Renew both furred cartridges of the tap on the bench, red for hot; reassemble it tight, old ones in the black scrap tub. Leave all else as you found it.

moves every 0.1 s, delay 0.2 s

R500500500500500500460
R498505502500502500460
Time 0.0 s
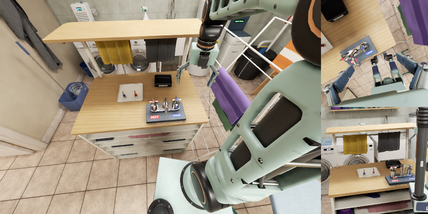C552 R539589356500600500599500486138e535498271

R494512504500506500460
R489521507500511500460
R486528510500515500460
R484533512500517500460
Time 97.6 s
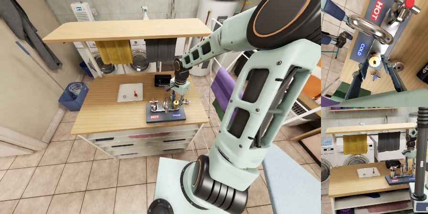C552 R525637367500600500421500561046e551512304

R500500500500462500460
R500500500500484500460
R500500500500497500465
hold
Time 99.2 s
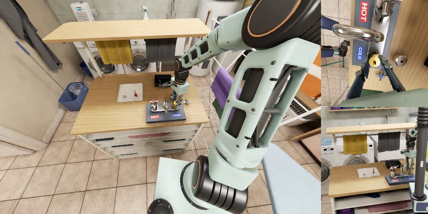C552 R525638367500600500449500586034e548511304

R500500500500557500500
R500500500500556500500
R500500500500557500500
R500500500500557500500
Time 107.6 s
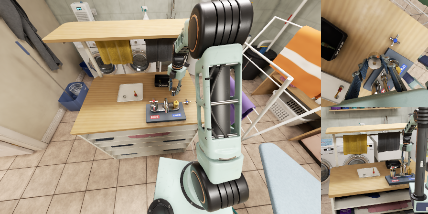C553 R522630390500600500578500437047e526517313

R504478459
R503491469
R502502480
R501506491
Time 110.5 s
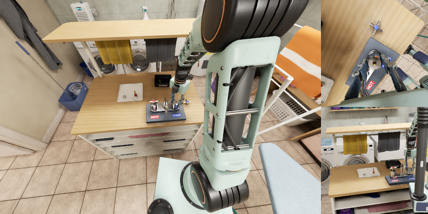C552 R525637367500600500578500437047e527509301

R500500500
hold
hold
hold
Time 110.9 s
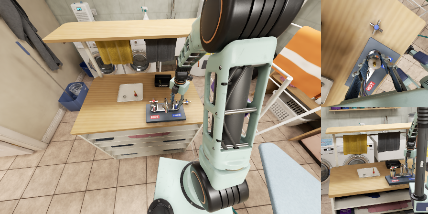C552 R525638367500600500578500437047e527509302

hold
hold
R500500500500500500516
hold
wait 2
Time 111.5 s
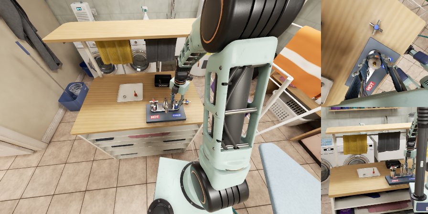C552 R525638367500600500578500437047e527509302

hold
hold
R500490500
R500478500
R501466500
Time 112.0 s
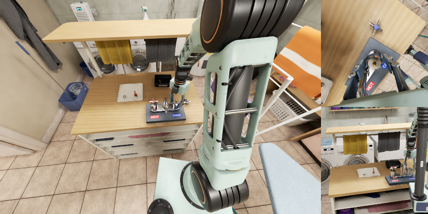C552 R525638367500600500578500437063e527509302

R503462501500500500493
R513473508
R524493515
R531514520
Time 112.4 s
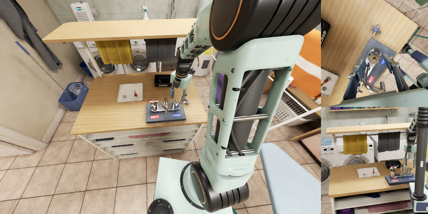C552 R525625367500600500578500437061e529505295

R533528521
R532534520
R530533519
R525526515
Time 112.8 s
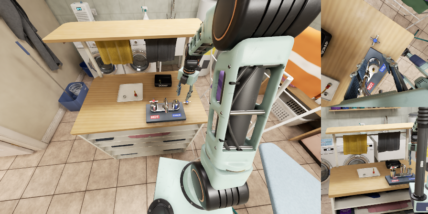C552 R537628375500600500578500437056e532509303

R517517511
R508509505
R502503502
R500500500
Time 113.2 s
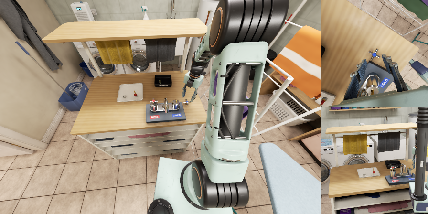C553 R547639381500600499578500437056e536517313

hold
R500501500
R500506500500498500500
R500513500500497500500
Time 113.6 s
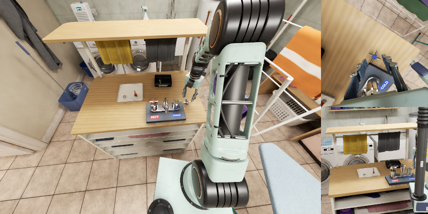C552 R548641382500600500578500437056e536517314

R500520500
R500523500
R500521500
R500516500
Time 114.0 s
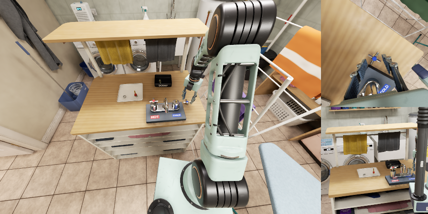C552 R548647382500600500579500439056e537519316

R500509500
R500503500
hold
hold
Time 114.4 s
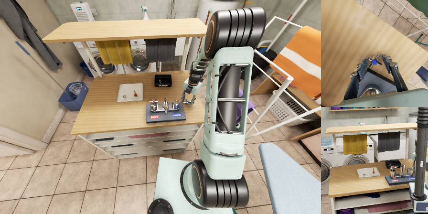C552 R548653382500600500579500439056e537522320

R500500500500500500460
R500500500500500500460
R500500500500500500460
R500500500500500500460
R500500500500500500490
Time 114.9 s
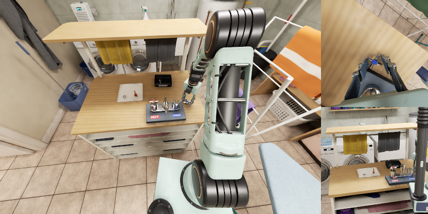C552 R548653382500600500579500439043e537522320

R500500500500500500490
R500500500500500500490
hold
hold
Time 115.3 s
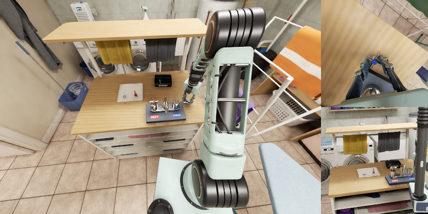C552 R548653382500600500579500439037e537522320

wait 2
R500489500
R499478500
R498469499
R497464498
R491462494
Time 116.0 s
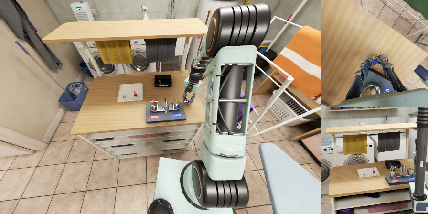C552 R548649382500600500579500439037e537520317

R483464489
R473468483500501500500
R466473478
R463475477499501500500
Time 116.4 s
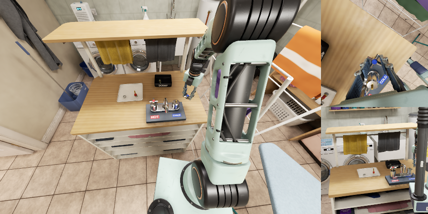C552 R545635380500600501579501439037e535513308

R465478478499501500500
R474490484
R483502489
R492506495499501501500
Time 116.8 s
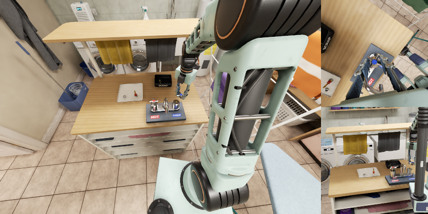C552 R529622370501600501578500438037e530505295

hold
hold
hold
R500504500
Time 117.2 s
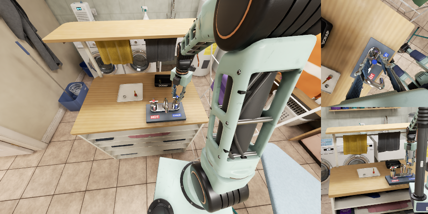C553 R525623367500600500578500437037e529505293

R500508500
R500507500
hold
hold
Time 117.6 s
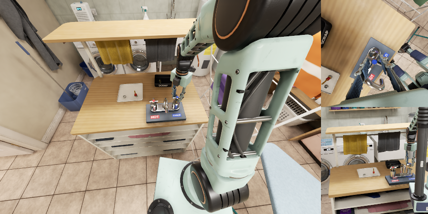C552 R525624367500600500578500437037e529505294

hold
hold
R500502500
R500504500
R500506500
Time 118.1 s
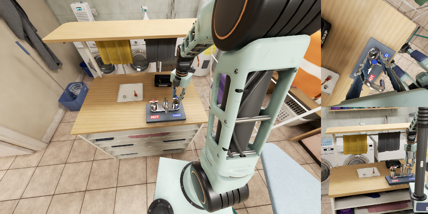C552 R525625367500600500578500437037e529505295

R500506500
R500506500
R500505500
R500505500
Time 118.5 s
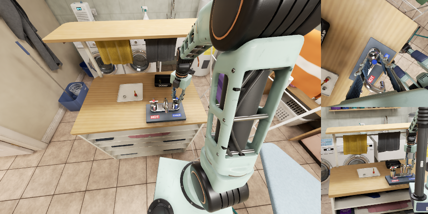C552 R525628367500600500578500437037e529506296

R500505500
R500508500
R500510500
R500513500
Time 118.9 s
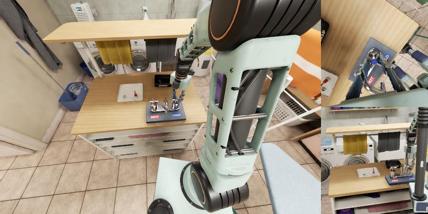C552 R525629367500600501578500437037e529506297

R500515500
R500517500
R500501502500500500500
R500501501
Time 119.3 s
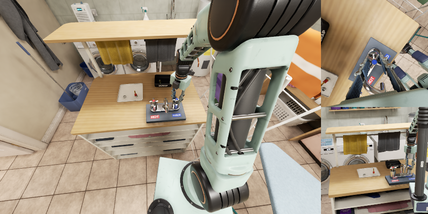C552 R525629368500600501578501437037e528507298

hold
hold
hold
hold
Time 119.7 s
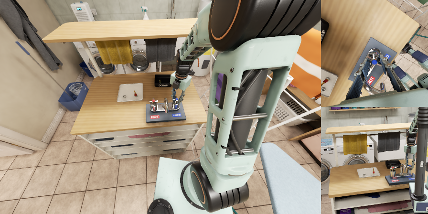C552 R525629367500600501578501437037e529506297

R500498500499500500500
R500497500
R500496500
hold
hold
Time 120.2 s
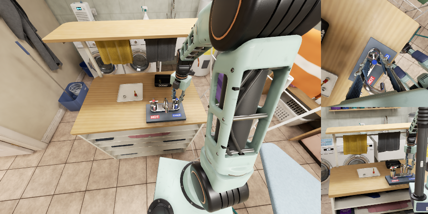C553 R525629367499600500578501437037e529506296

R500499499500500500500
hold
hold
hold
R500500500
hold
hold
hold
R500500500500500500519
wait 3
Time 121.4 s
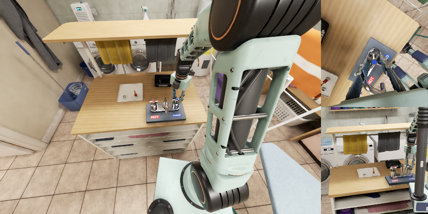C552 R525629367499600500578501437037e529506297

hold
hold
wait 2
R500487500
R500473500
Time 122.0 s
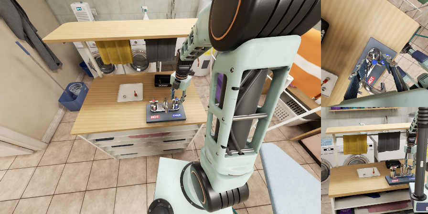C552 R525629367499600500578501437056e529506297

R499461499
R496457499499498499500
R490464499499491499500
R484476499500483500500
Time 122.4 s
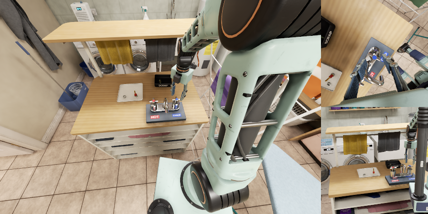C552 R524616367500600501578501437056e530504291

R480488499500476500500
R478495498499471500500
R476501498499469500500
R476503498500469500500
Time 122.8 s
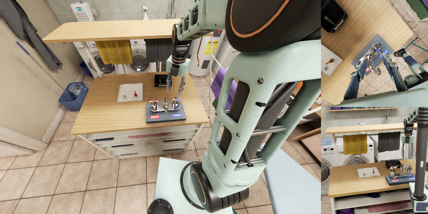C552 R517607366500600500593500462056e530502287

R475504498500469500500
R473504497500468500500
R473504498500468500500
R474503498500469500500
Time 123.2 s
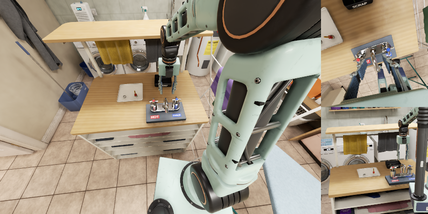C552 R506608365500600500600500509056e528502288

R474504498500469501500
R475505497500469501500
R478508498500470500500
R481511499500473500500
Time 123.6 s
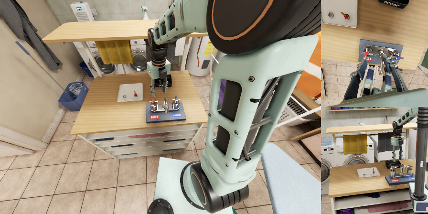C552 R495610364500600500584500554056e526504290

R486518499500483500500
R492521499
R497514499
hold
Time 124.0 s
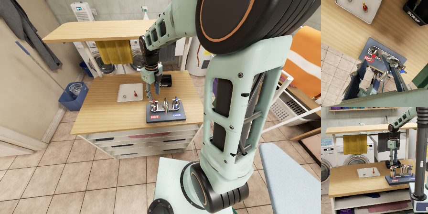C552 R488616363501600500563500578056e524506294

hold
hold
R500510500
R500520500500502500500
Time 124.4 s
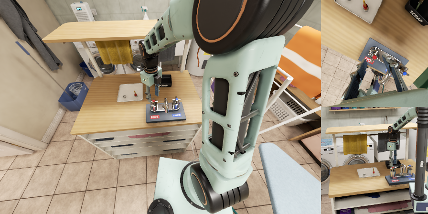C552 R487618363500600500563500577056e523506295

R500525500
R500522500
R500513500
hold
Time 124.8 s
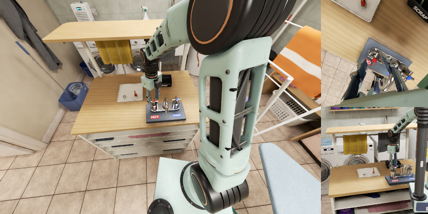C552 R487625363500600500565500576056e522508298

hold
R500499500500500501460
R500500500500500500460
R500500500500500500460
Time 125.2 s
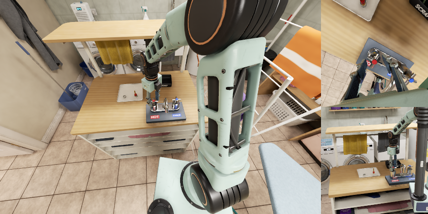C552 R487629363500600500565500576056e522509300

R499500500500500500460
R500500500500500500490
R500500500500500500490
R500500500500500500490
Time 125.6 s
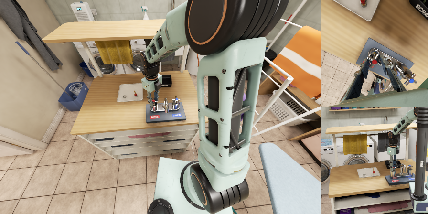C552 R487629363500600500564500576038e522509300

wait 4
R500495500
R500489500
R500483500
R500486500
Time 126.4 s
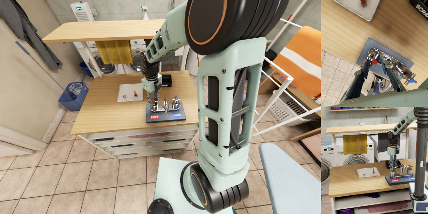C552 R487629363500600500564500577037e522509300

R500488500
R500488500
R500492500
hold
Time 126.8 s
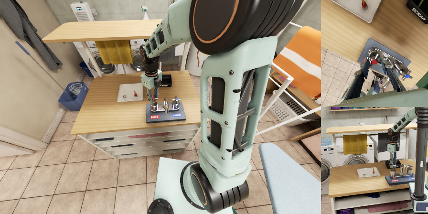C553 R487622363500600500564500577037e523507297

hold
R491504504
R480509508
R467514512
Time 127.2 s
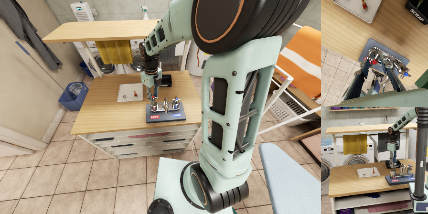C552 R487620363500600500564500577037e523507296

R460517515
R457521516
R459526516
R471536512
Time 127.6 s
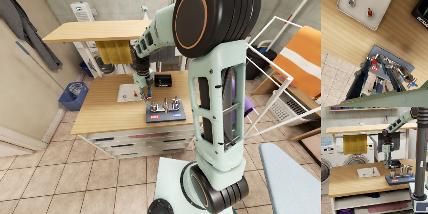C552 R475625368501600500564500577037e516513304

R483543507
R493543503
R498535501
R501526499
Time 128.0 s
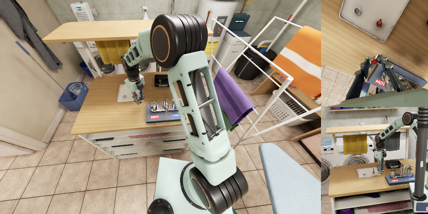C552 R462640373501600499564500577037e507524314

R500517500
R500508500
hold
hold
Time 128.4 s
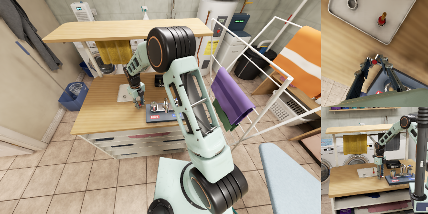C552 R461653373500600500564500576037e504530318

R501500500500500500519
hold
hold
hold
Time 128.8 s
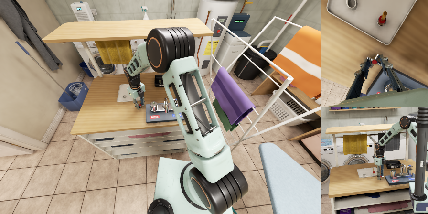C552 R461653373500600500564500576037e504530319

hold
hold
hold
hold
hold
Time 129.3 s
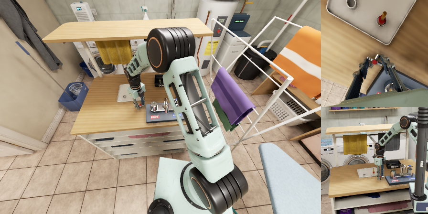C552 R461653373500600500564500576050e504530319

hold
R500492500
R500481500
R501469499
R503464498500500500507
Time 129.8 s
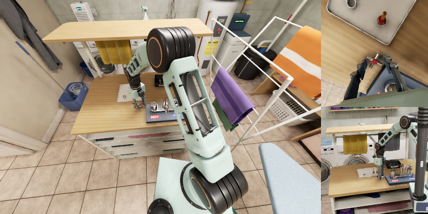C553 R461652373500600500564500577056e505529318

R511462496
R521465492
R531471488
R536478486
